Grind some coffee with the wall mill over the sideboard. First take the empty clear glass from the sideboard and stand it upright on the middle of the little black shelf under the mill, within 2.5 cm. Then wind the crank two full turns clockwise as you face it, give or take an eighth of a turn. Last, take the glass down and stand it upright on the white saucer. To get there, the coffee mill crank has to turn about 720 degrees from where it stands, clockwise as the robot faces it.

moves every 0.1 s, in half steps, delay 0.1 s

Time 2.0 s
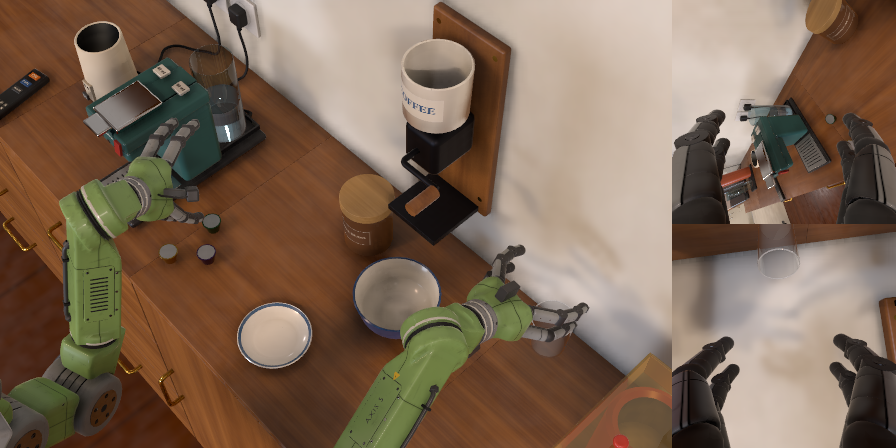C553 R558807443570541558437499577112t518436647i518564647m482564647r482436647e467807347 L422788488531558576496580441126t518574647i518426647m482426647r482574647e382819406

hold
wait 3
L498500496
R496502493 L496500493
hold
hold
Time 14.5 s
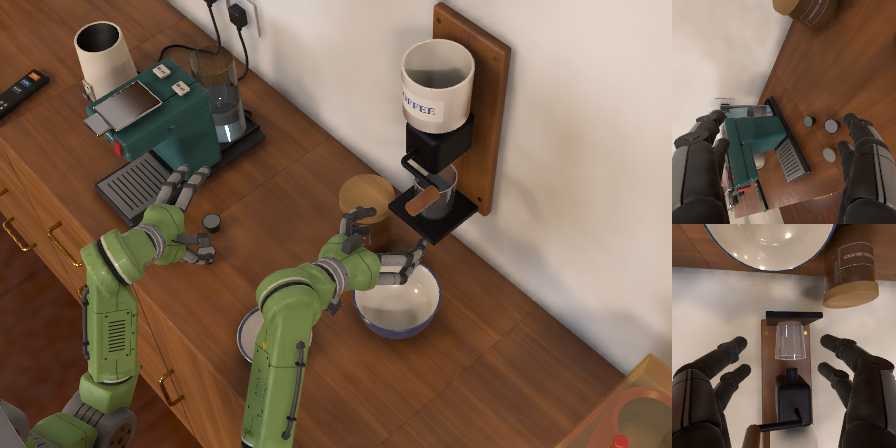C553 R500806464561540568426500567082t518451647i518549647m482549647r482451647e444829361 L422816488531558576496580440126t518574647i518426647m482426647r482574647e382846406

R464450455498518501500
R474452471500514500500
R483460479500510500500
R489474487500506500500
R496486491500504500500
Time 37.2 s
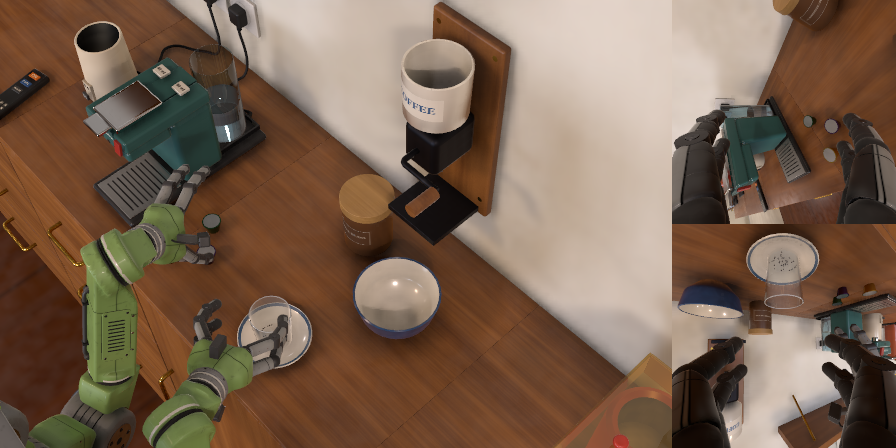C553 R446820437526540588404501529091t518446647i518553647m482554647r482446647e428852330 L422816488531558576496580440126t518574647i518426647m482426647r482574647e382846406

hold
hold
hold
hold
hold
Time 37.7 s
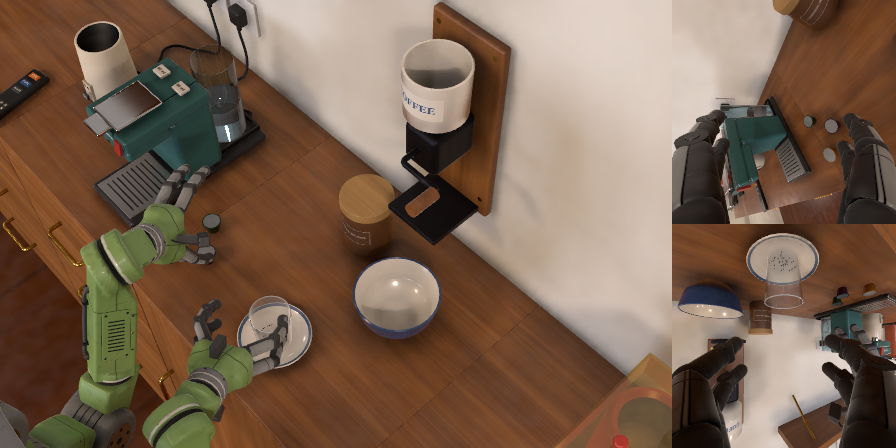C553 R446820438526540588404501529091t518446647i518553647m482554647r482446647e428852330 L422816488531558576496580440126t518574647i518426647m482426647r482574647e382846406

done
